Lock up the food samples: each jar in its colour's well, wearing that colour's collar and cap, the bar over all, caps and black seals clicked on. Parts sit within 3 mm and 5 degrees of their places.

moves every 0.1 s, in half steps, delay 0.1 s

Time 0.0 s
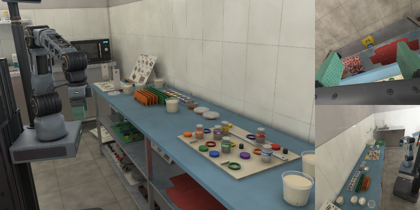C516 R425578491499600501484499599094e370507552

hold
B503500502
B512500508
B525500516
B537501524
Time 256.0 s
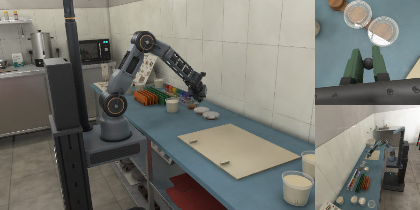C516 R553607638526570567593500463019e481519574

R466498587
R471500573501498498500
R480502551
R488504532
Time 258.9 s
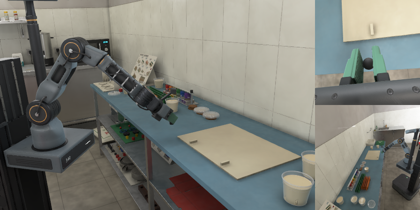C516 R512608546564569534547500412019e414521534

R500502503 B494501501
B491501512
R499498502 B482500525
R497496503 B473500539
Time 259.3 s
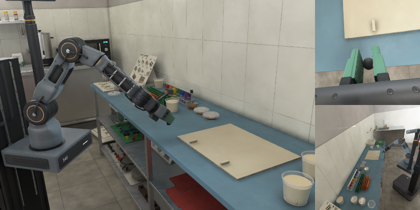C516 R508608551563569536549500413019e409521537

B465499551
R497500503 B458498562
B452497571
B447496577
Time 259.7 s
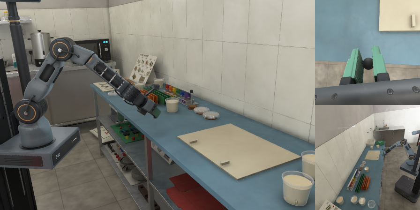C516 R487608580556569545563500422019e392521550

R500498500 B443496581
B442495583
B441495583
R500500500 B442495581
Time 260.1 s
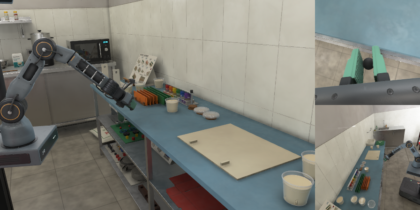C516 R450608615544569557579500439019e365521563

B444495576
B449496571
B454496562
R503500497 B460497552
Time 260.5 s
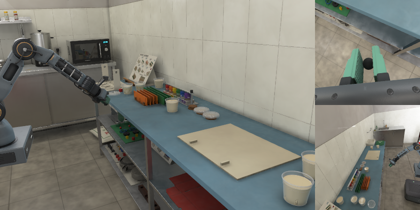C516 R411608638531569565590500457019e339521569

B467498542
B476498529
R504502498 B485499519
hold
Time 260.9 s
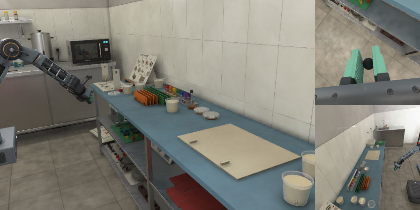C516 R390608645525569568594500466019e326521570

R504502498
hold
hold
hold
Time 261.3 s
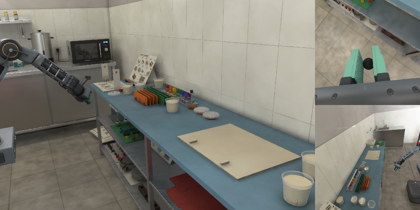C516 R391608645524569568594500466019e326521569

B502500503
B509500511
B518500524
B528501538
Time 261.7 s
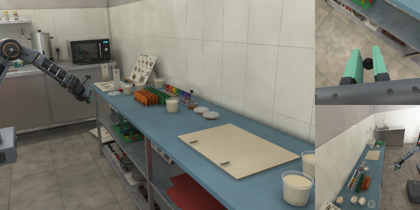C516 R391608651522569569595500470019e328521572

R500502503 B536502551
B544503560
R499502502 B550503567
R499500502 B556504573
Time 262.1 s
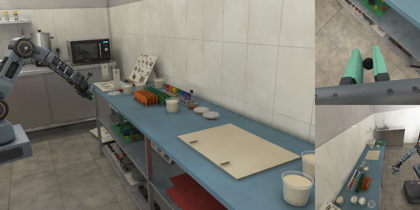C516 R386608675511569571599500484019e337521589

B559505578
B562505580
R499500502 B562505579
B561505577
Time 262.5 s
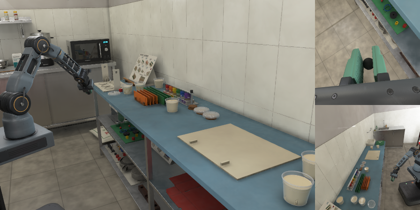C516 R372608711495569572600500508019e344521616

B558505574
B554504567
B548504559
B541503550
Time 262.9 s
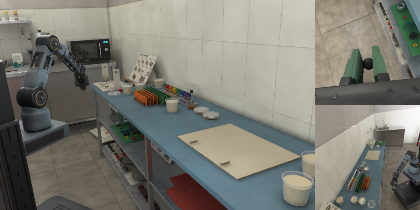C516 R353608739480569569596500528019e346521640

R501500498 B533502539
B524502527
R503498497 B514501516
R503498497 B506501504
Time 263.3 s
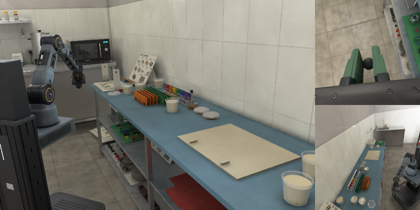C516 R344608751474569567593500537019e345521651

B506501493
B513501482
B523500469
R503502503 B532500454
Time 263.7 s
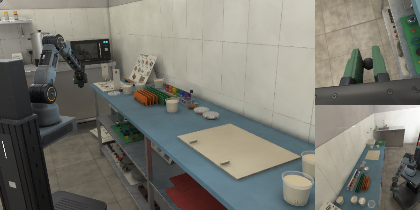C516 R352608755476569568594500533019e350521656

R504500501 B540499442
B546498431
R504500501 B551497423
B555496418
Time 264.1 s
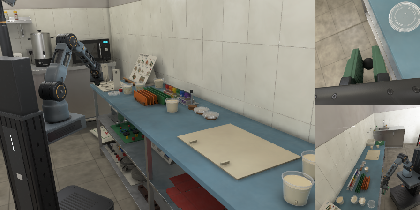C516 R395608767490569571599500514019e369521669

B558495416
B560495415
R501500498 B559495417
B557495420
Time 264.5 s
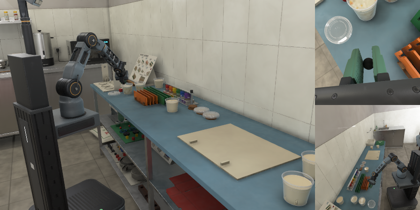C516 R446608769508569572599500490019e397521680

B554495425
B549496434
B543496444
R497498500 B536497454
